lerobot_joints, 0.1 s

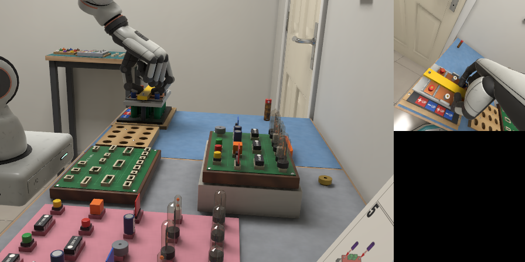R joints -50 -20 139 -53 50 63, 377 250 76, -2 3 -100, 100 -2 -2, 11, tips 25 43 155, 27 85 157, 9 64 89, -14 61 79, -31 59 72. Torso joints 366. Base. Camera 610 -862 338, -8 95 -31, 100 9 4
{"j1.pos": -49.6, "j2.pos": -20.4, "j3.pos": 138.9, "j4.pos": -52.6, "j5.pos": 50.4, "j6.pos": 62.8, "grip.pos": 8, "thumb_x.pos": 25.5, "thumb_y.pos": 42.8, "thumb_z.pos": 154.6, "index_x.pos": 26.9, "index_y.pos": 85.0, "index_z.pos": 157.2, "middle_x.pos": 9.2, "middle_y.pos": 64.4, "middle_z.pos": 88.9, "ring_x.pos": -14.1, "ring_y.pos": 61.3, "ring_z.pos": 79.3, "little_x.pos": -31.3, "little_y.pos": 59.4, "little_z.pos": 72.3, "t1.pos": 365.6, "forward.pos": 0.0, "left.pos": 0.0, "turn_left.pos": 0.0}

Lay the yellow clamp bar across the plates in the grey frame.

{"j1.pos": -49.5, "j2.pos": -20.4, "j3.pos": 138.9, "j4.pos": -52.6, "j5.pos": 50.3, "j6.pos": 62.8, "grip.pos": 11, "thumb_x.pos": 25.6, "thumb_y.pos": 39.6, "thumb_z.pos": 154.6, "index_x.pos": 27.4, "index_y.pos": 87.0, "index_z.pos": 157.1, "middle_x.pos": 9.2, "middle_y.pos": 64.4, "middle_z.pos": 88.8, "ring_x.pos": -14.3, "ring_y.pos": 61.7, "ring_z.pos": 78.9, "little_x.pos": -30.8, "little_y.pos": 59.4, "little_z.pos": 72.4, "t1.pos": 365.6, "forward.pos": -0.2, "left.pos": 0.2, "turn_left.pos": 0.0}
